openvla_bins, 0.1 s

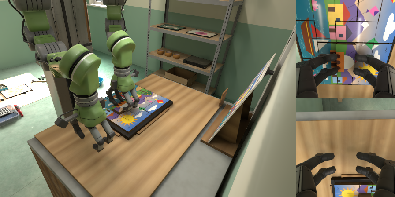R -170 131 549, -5 83 55, -79 -37 49, 48, tips 18 -32 130, 18 32 130, -18 32 130, -18 -32 130. L -103 32 721, -5 83 55, 78 38 -50, 38, tips 18 27 130, 18 -26 130, -18 -26 130, -18 27 130. Base. Camera 1323, 5 -83 -55

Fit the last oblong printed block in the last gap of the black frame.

128 128 128 128 128 128 97 128 128 128 128 128 128 128 128 128 128 128 128 128 130 129 128 128 128 46 128 128 128 128 128 128 128 128 128 128 128 128 128 128 128
